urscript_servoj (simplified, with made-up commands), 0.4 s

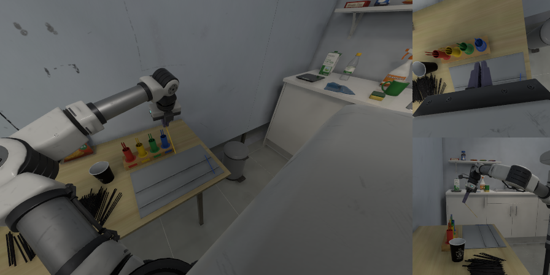R joints -23 110 79 102 92 91 109, 738 -253 225, 41 -3 -91, -16 -99 -4, 3. Torso joints 520. Base. Camera 234 -56 572, 58 -50 -64, -66 -75 0
servoj([-0.4053, 1.9113, 1.3785, 1.7798, 1.6085, 1.5829, 1.9046])
rq_move(248)
set_torso([0.520])
set_base([0.000, 0.000, 0.0000])

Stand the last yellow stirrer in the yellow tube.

servoj([-0.5809, 1.8873, 1.2884, 1.9199, 1.8837, 1.5262, 1.8885])
rq_move(255)
